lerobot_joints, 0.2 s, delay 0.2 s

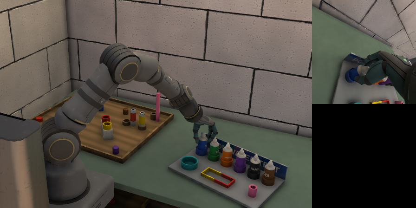R joints 48 35 24 100 -63 23 68, 514 -266 929, 0 2 -100, 70 -71 -1, 29, tips 13 18 105, 20 60 105, 5 60 105. Torso joints 578. Base. Camera -744 -634 1692, 82 36 -44, 41 -91 2
{"j1.pos": 47.9, "j2.pos": 34.8, "j3.pos": 23.5, "j4.pos": 99.6, "j5.pos": -63.3, "j6.pos": 22.5, "j7.pos": 67.8, "grip.pos": 36, "thumb_x.pos": 12.7, "thumb_y.pos": 17.8, "thumb_z.pos": 104.7, "index_x.pos": 20.1, "index_y.pos": 60.0, "index_z.pos": 105.4, "middle_x.pos": 5.5, "middle_y.pos": 59.7, "middle_z.pos": 105.0, "t1.pos": 577.7, "forward.pos": 0.0, "left.pos": 0.0, "turn_left.pos": 0.0}

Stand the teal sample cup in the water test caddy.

{"j1.pos": 49.9, "j2.pos": 28.1, "j3.pos": 29.8, "j4.pos": 100.6, "j5.pos": -54.9, "j6.pos": 28.6, "j7.pos": 61.3, "grip.pos": 52, "thumb_x.pos": 12.6, "thumb_y.pos": 9.8, "thumb_z.pos": 104.7, "index_x.pos": 20.1, "index_y.pos": 68.4, "index_z.pos": 105.4, "middle_x.pos": 5.5, "middle_y.pos": 68.1, "middle_z.pos": 105.0, "t1.pos": 577.8, "forward.pos": -0.1, "left.pos": 0.1, "turn_left.pos": 0.0}
